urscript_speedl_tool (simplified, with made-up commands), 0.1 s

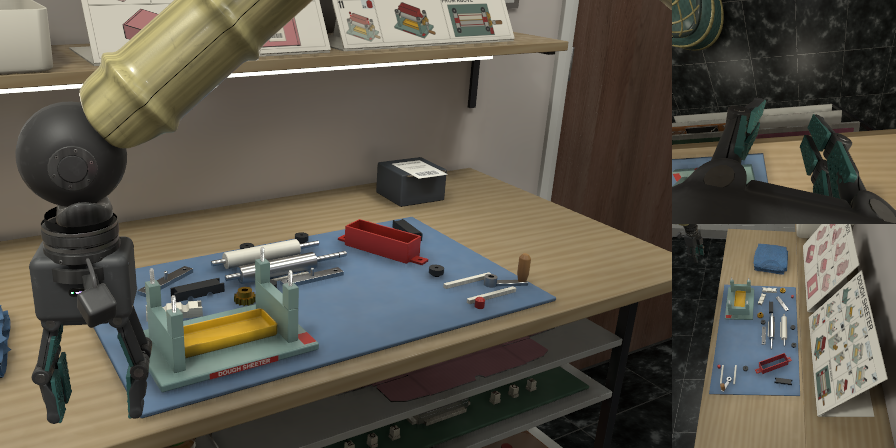R -214 407 591, 0 100 0, -99 0 -14, 58. Base. Camera 562, 1 37 93, 100 -3 0

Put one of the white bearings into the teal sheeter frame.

speedl(in_tool([-0.234, 0.039, 0.013, 0.02, -0.03, -0.23]), a=5)
rq_move(125)
set_base([0.000, 0.000, 0.00])
